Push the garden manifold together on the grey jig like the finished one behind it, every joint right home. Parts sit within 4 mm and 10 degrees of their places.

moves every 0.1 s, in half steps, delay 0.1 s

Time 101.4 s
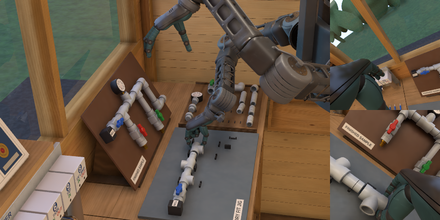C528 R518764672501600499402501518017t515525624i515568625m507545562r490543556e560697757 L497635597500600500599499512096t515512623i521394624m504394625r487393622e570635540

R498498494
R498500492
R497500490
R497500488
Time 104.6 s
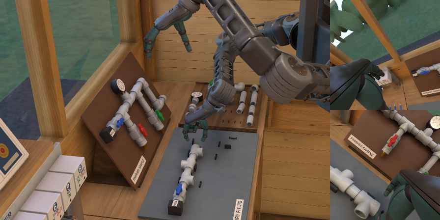C528 R517753669500600499400500508027t515518624i515576626m507543574r490540566e558692757 L497635597500600500599500512096t515512623i521394624m504394625r487393622e570635540

R504466570500438500500
R507484578500436500500
R509494582500436498500
R511498579500438498500
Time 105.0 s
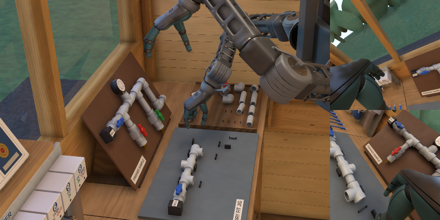C528 R518746684500600500408500460027t515518624i515576626m507543574r490540566e577677779 L497635597500600501599500512096t515512623i521394624m504394625r487393622e570635540

R510498574498442500500
R512500567498444500500
R514502565500448500500
R516500563500448500500
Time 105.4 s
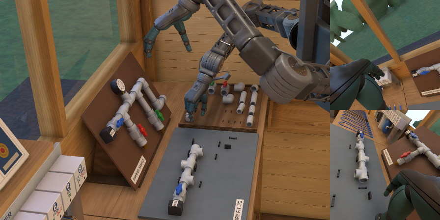C528 R520745699501600499432500427027t515518624i515576626m507543574r490540566e590670786 L497635597500600501599499512096t515512623i521394624m504394625r487393622e570635540

R520502563500448500500
R524500563500446500500
R530500564500442500500
R536500566500438500500
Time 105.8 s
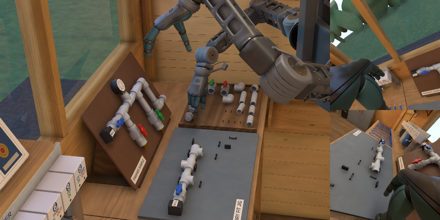C528 R523746711500600499458500409027t515518624i515576626m507543574r490540566e596668788 L497635597500600501599499512096t515512623i521394624m504394625r487393622e570635540

R544500565500436500500
R550500561500434500500
R556500559500436500500
R559500553500436498500
